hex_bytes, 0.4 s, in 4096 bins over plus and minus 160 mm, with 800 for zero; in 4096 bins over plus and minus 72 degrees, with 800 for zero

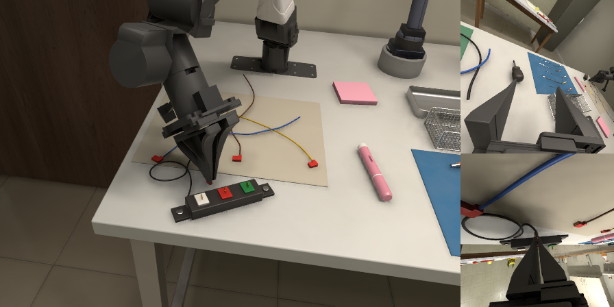R -11 391 412, 44 74 -52, 76 0 65, 4. L 743 301 505, -55 30 -78, -82 -40 42, 75. Camera 408, 4 65 76, 100 -5 0

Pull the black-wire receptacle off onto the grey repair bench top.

8098018198048007F8A06800800800800800800000
